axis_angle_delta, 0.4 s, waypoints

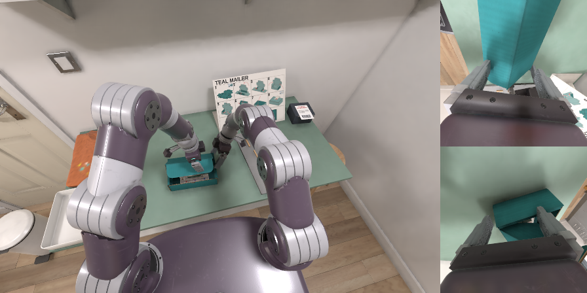R 491 -73 66, -21 41 -89, -98 -3 21, 94. L 437 6 174, 12 -16 -98, 99 0 12, 94. Base. Head -10 54. Camera 12 -13 842, 57 -10 -81, -17 -98 0

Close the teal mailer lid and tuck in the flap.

right position: 0.0 0.0 -0.8; rotation: -0.35 -0.94 0.05 1.6
left position: -0.3 -0.2 -4.3; rotation: 0.85 0.53 -0.02 3.2; gripper: 8.4
base: 0.0 0.0 0.0
head: 0.5 0.0
